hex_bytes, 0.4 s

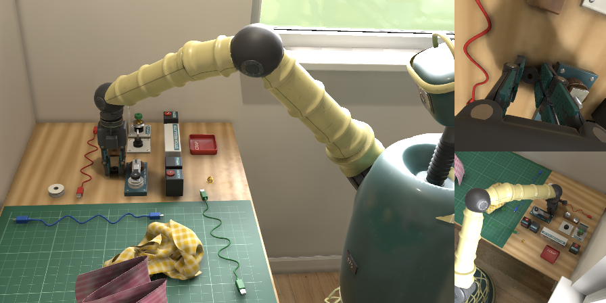R -281 856 1196, -1 100 0, 99 1 12, 26. Base. Camera 877, 4 54 84, 100 -7 0

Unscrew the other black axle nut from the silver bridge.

8017FF7D0800800800AE7800800800
